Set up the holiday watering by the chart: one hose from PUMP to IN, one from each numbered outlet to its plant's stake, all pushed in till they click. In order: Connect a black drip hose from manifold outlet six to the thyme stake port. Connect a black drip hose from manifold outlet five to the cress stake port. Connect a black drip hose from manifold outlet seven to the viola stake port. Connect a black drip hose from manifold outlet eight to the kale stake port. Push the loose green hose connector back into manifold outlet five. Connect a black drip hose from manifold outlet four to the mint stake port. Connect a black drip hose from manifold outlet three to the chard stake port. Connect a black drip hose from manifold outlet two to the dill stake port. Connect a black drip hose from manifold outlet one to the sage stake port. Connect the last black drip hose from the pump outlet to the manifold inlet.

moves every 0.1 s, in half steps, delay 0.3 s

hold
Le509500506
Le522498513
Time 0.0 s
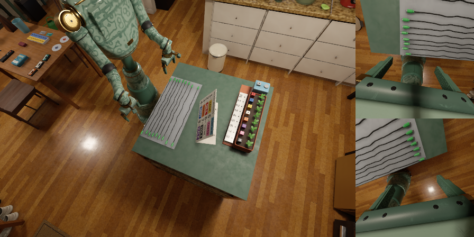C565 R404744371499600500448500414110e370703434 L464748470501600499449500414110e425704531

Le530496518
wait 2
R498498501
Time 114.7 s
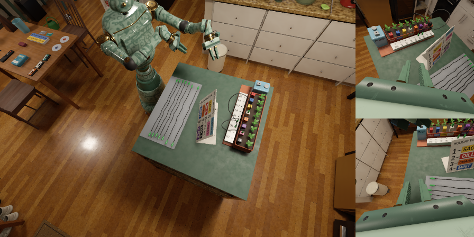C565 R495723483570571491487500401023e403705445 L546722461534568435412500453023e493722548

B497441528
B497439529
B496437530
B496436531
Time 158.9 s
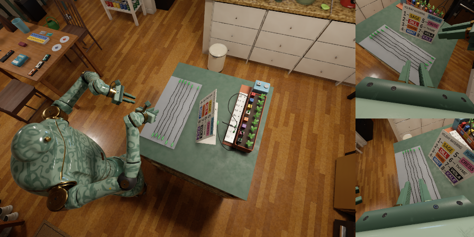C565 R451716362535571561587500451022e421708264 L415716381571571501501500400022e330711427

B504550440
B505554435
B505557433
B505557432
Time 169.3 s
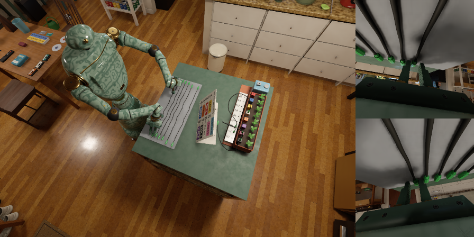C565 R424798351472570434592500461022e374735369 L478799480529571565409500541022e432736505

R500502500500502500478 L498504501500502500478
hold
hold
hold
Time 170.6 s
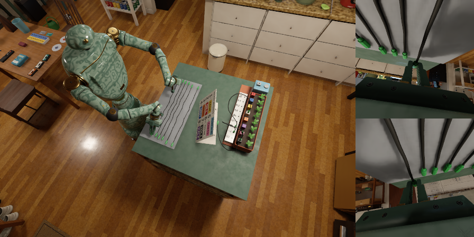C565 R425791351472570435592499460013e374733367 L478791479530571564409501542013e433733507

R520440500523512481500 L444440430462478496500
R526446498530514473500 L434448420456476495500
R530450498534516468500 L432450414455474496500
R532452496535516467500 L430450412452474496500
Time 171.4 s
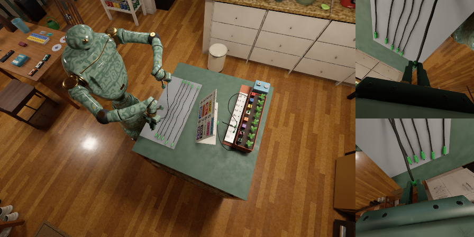C565 R434765352489593465583489445013e370717355 L458765453523592531403521511013e437711507

R534448495535516467500 L432446411451474494500e496486481
R532446496535516467500 L434444410451474494500e494486475
R532446496532516466500 L434446410452474496500e492488469
R533444498532516466500 L434446410452474496500e490488463
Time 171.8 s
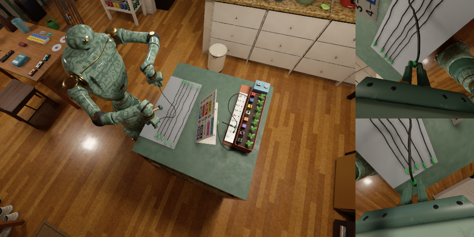C565 R441755351509599489573486433013e365715351 L444755434525597503404525485013e437707505

R534442495535516467500 L435442411451474494500e486486458
R534442495535516467500 L436442413451474494500
R534442495534516468500 L434442414451476494500
R531444495532514469500 L437444417452476493500
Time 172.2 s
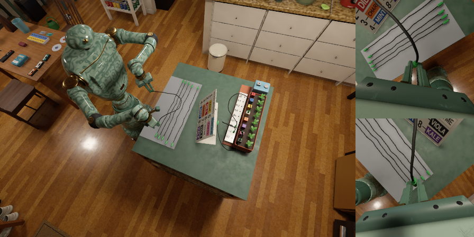C565 R448743350533594511561488422013e361714347 L431744415531592476411520460013e435704498

R528448494530514470500 L442446424456478495500
R522460496523512478500 L456458440466484495500
R515472497515508484500 L472472461478490497500
R507484500 L485486483487494499500
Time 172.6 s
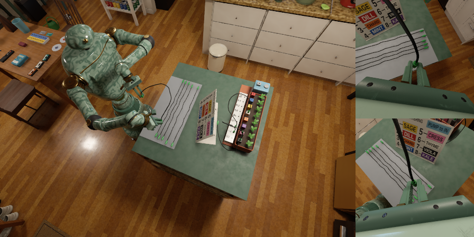C565 R455731349555579528550496414013e359715345 L418732398542578454421507440013e431700487

L495494496494498499500
hold
hold
hold
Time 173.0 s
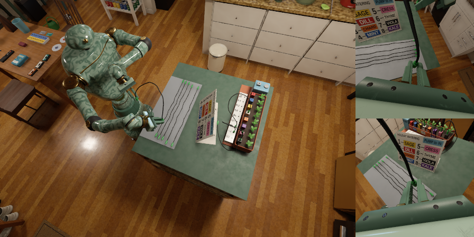C565 R457727348563570532546500411013e357716344 L413727391547571447425499434013e427697480

hold
hold
hold
hold
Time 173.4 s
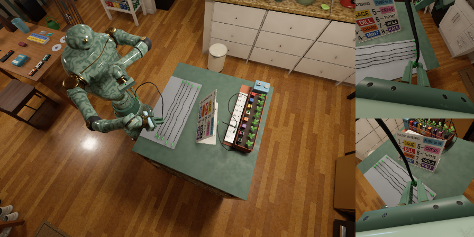C565 R457727348563570532546499411013e357716344 L413727391547570446425500434013e427697480

hold
hold
hold
hold
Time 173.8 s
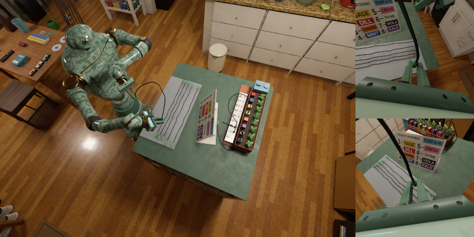C565 R457727348563571532546499411013e357716344 L413727391547570446425500434013e427697480

B501498500
B502493502
L499498498 B503486503
R499500496502500499500 B505478505
B507470507
B508462508
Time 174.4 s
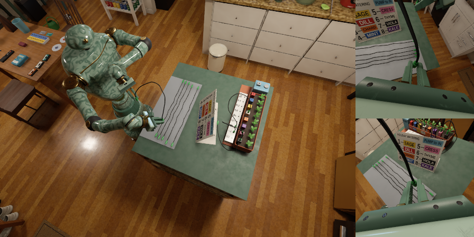C565 R458727348563571532546499411013e357716343 L413727390547570446425499434013e427697479

B510456510
B511451511
B512446512
B514442513
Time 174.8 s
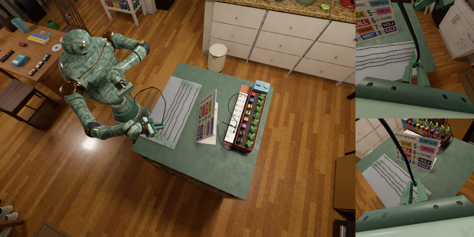C565 R458727340563570533547500412013e357716332 L412727381548570447426500433013e424697469

B515439514
R500500500 B515437514
B515436514
B515436514
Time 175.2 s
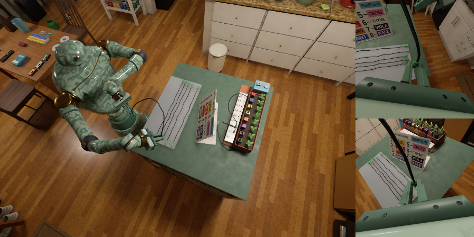C565 R458727320562570536551500414013e358716310 L411727360550570449429500430013e420697450

B514437514
B514439513
B513442513
B512447512
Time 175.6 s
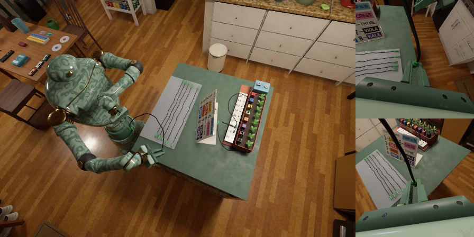C565 R460727298560570538554500416013e361716285 L411727336552570451432500427013e416697426

B511452511
B510457509
B508464508
B507471506
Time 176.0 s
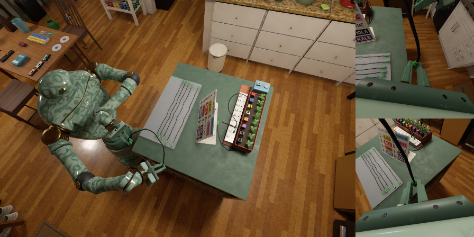C565 R462727278559570541557500418013e363716261 L412727314554570453435500424013e414697405

B505478505
B503486503
B501494502
B500495506
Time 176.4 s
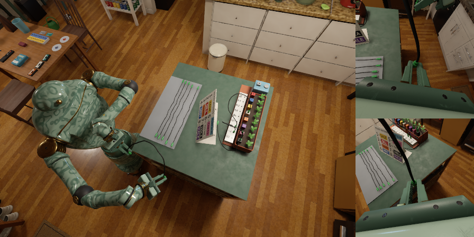C565 R464727266558570542559500419013e365716247 L413727300555570455436500423013e412697391

B500491514
B499483525
B499476536
B499469546
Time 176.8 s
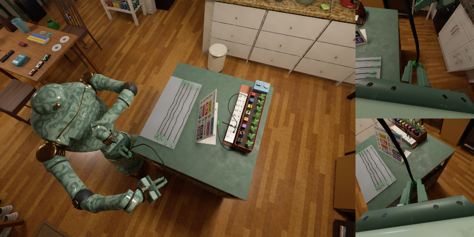C565 R465727264557570543560500420013e366716243 L413727298555570455437500422013e412697388

B499464554
B499459562
B500454568
B500450573
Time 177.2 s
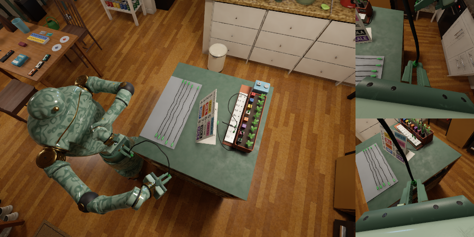C565 R471727270553570548568500426013e375716239 L417727299559570461445500416013e406697388

B500448576
B500447577
B500447577
B500448576
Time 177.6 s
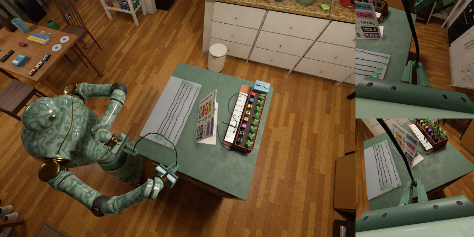C565 R481727284542570557581500441013e394716235 L423727302566570473463500407013e395697388

B500451573
B500454569
B499458562
B499463554
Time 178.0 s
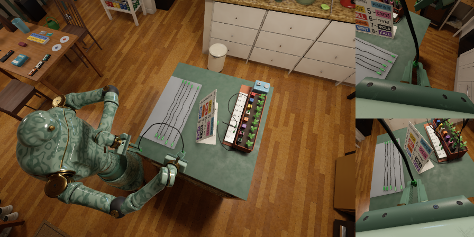C565 R490727302528570566592500461013e415716235 L429727306570570489484500401013e382697383

B499469546
B499475537
B499482526
B500489515
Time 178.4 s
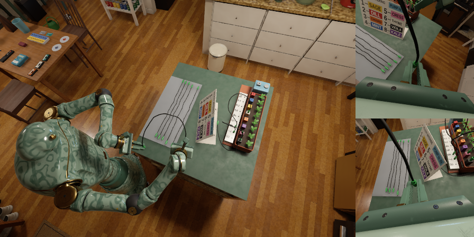C565 R494727318516570570598500478013e433716238 L433727310571570502503500400013e373697378

B500495507
B500494506
B501488512
B501481520
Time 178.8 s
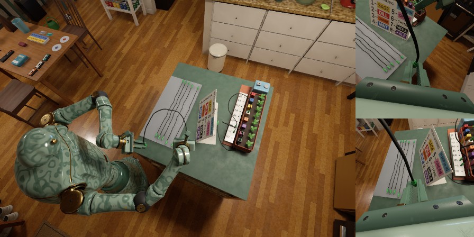C565 R495727325510570571599500487013e441716241 L435727313571570508511500401013e369697375

B502473528
B503466535
B504461542
B504456548
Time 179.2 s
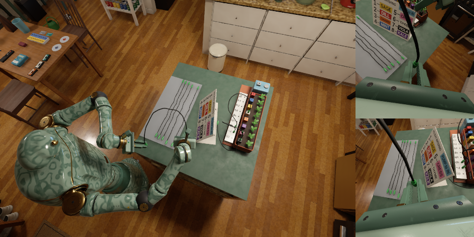C565 R496727328507570571600500490013e445716241 L436727313571570510515499401013e369697373

B505450553
B505447556
B505444558
B506443560
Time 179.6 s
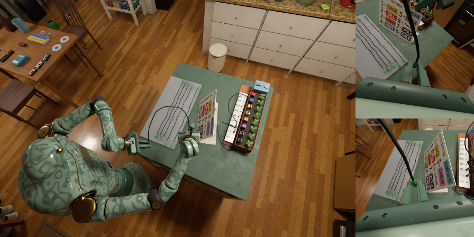C565 R500727336499570571600500502013e459716244 L442727314569570519527500404013e368697366

B506442561
B506443560
B506444559
B506447556
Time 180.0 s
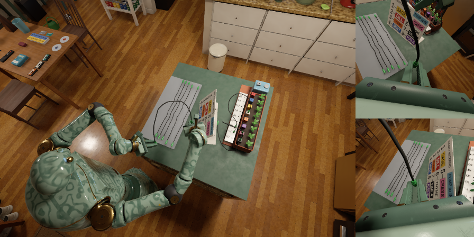C565 R503727345488570570599500517013e479716250 L449727316565570529540500409013e368697354

B505451552
B504455547
R497498500 B503460541
B503467535
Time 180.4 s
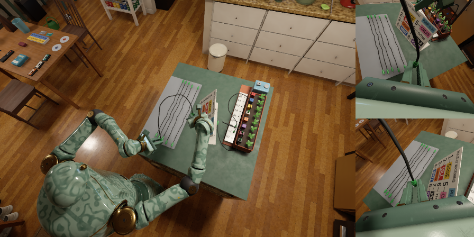C565 R505727360475570567593500536013e498716260 L458727320558570541558500418013e371697344

B502474528
B501480521
B501487513
B501494505
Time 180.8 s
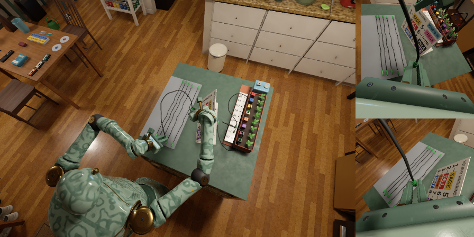C565 R505727369467570563588500547013e510716269 L464727323553570548567500426013e374697336

B502493500
B504483498
B507471498
B509460497
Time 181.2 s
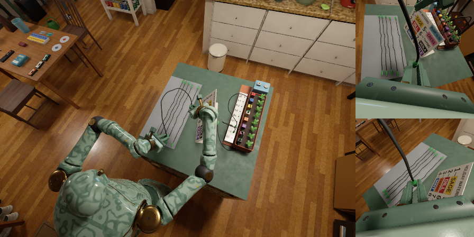C565 R505727372464570562586500551013e514716272 L465727325551570550570500429013e375697334

B511452496
B512446496
B513442496
B513441496
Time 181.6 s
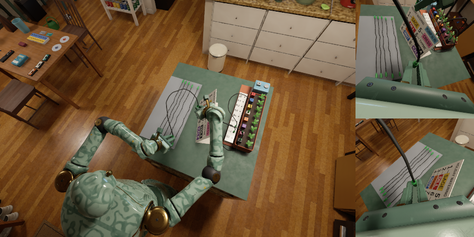C565 R514726371465570562586499550013e526716270 L474727324551570550570499429013e387697332

B513443496
B512448497
B510456497
B508465498
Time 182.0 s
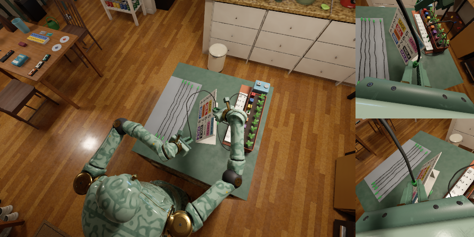C565 R539727366465570562587500549013e551716265 L499727320552570549569500428013e412697329

B506476498
B503488499
hold
hold
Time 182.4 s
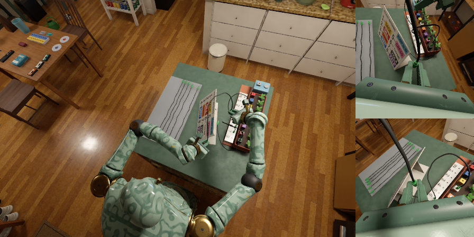C565 R564727362465570563587500548013e570716262 L523727316552570549569500427013e433697327

hold
hold
hold
hold
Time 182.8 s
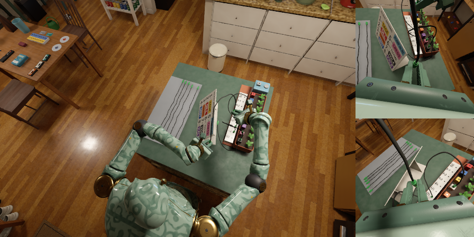C565 R566727361466570563588500548013e574716261 L525727315552570548568500427013e436697326

hold
B500499500
B501491499
B503479497
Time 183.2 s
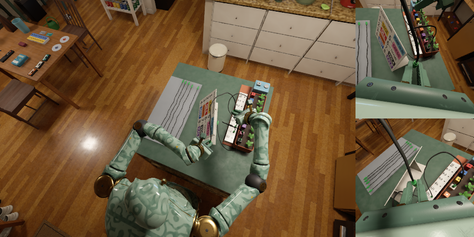C565 R567727361466570563588500548013e574716261 L526727315552570548568500427013e436697326

B505466496
B507457495
B507453494
B507455494
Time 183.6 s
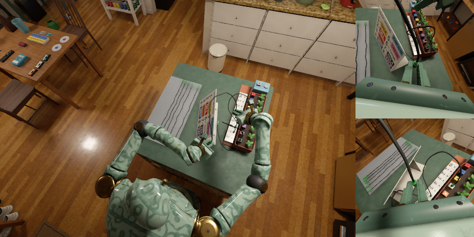C565 R570726360466570563588499548013e578716260 L529727314553570548568499427013e440697326

B506462495
B504474497
B502487499
hold
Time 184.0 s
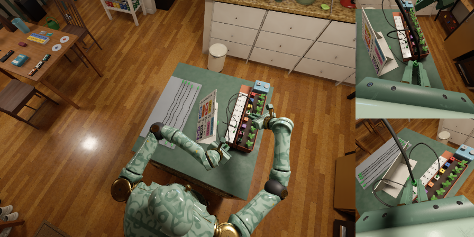C565 R592727353467570563589500547013e597716253 L550727308553570547567500426013e460697321

hold
hold
hold
hold
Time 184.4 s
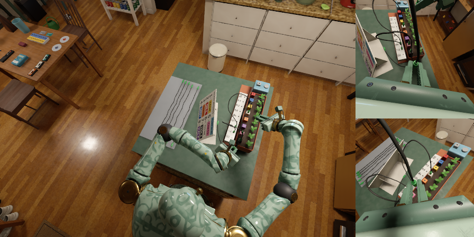C565 R599727351467570563589500546013e604716251 L557727306553570547567500425013e468697320

hold
hold
hold
hold
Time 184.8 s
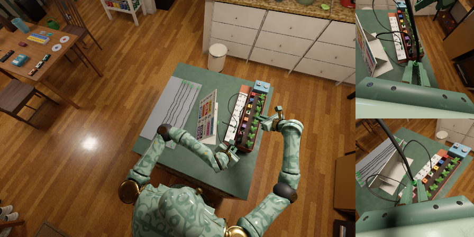C565 R600727351467570563589500546013e604716251 L558727306553570547566500425013e468697320

hold
hold
R498508501 L500514500
R497522502 L502536503
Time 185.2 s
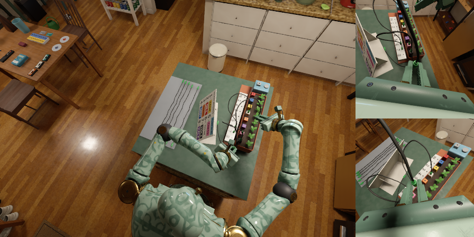C565 R599727351467570563589500546013e604716251 L557727306553570547566500425013e468697320

R496542505 L504564509
R496554508 L505588514
R497564510 L505602514
R494566509 L507606512500500500500
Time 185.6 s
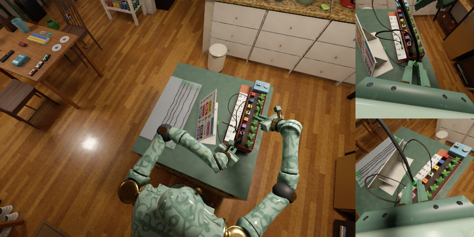C565 R599729352467570563589500546013e603718251 L557730307553570547567500425013e468699320

R494568509500502500500 L507608512
R494568509 L507606517
R495568511 L511594529500500500500
R494566512 L519580543
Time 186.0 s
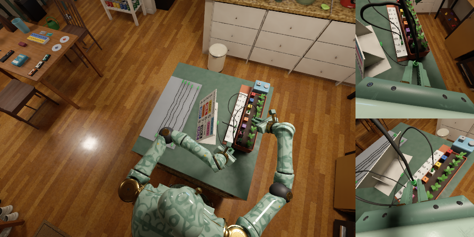C565 R598742354467570563589500546013e602724251 L559751310553570547567500425013e467713321

R494560512 L527562560e501526492
R493554510 L532550574e507514492
R494544509 L535540581e512510489
R496536508 L534536580e517512485
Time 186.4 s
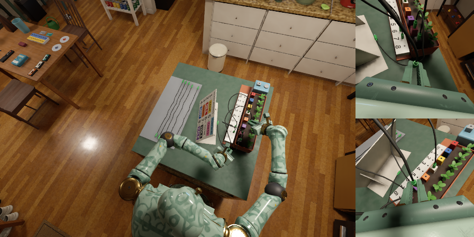C565 R597757356468570563589500546013e599731252 L562771316552571547567500426013e467725319

R498524504 L529528573e521508485
R497518502 L524524559
L517514540
L509506523
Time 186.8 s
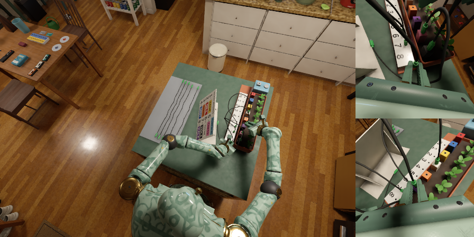C565 R596767358468570563589500546013e596735254 L569781333552571547567500426013e470728316

R499498498 L504500509
L502498503
L500498503
hold
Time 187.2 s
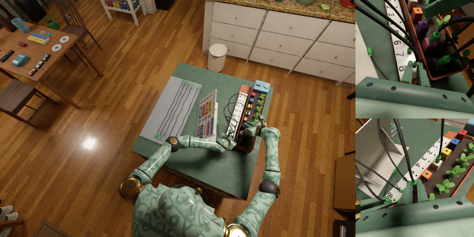C565 R596769359468571563589500545013e595736254 L573785342553571547567500425013e473730313

hold
hold
hold
L500498500
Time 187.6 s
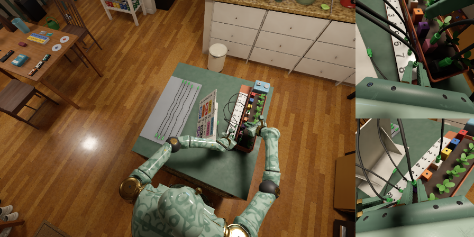C565 R596769359468571563589500545013e595736254 L573785343553571547567500426013e473730313

hold
R499500498
R498502497
R496506495
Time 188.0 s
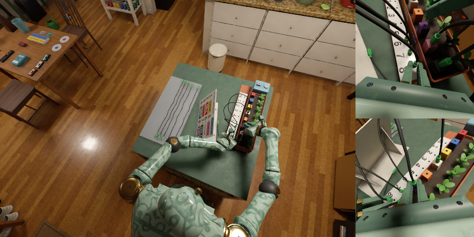C565 R596769359468571563589500545013e595736254 L573785343553571547567500426013e473730313

R496506498
R496508498
R499508498
R499510498
